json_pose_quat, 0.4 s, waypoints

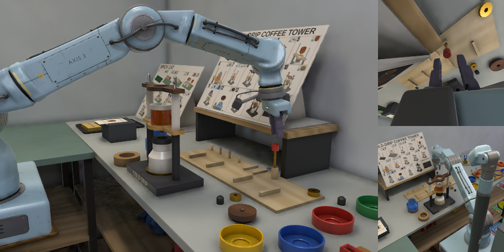R 748 -182 942, 14 -6 -99, -40 -92 0, 29. Camera 115 -840 1146, 48 85 -21, 87 -49 0
{"arm": {"position": [0.748, -0.182, 0.942], "rotation": [0.017, 0.976, -0.203, 0.074], "gripper": 0.029}}

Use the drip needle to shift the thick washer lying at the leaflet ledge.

{"arm": {"position": [0.748, -0.182, 0.924], "rotation": [0.013, 0.976, -0.204, 0.076], "gripper": 0.026}}
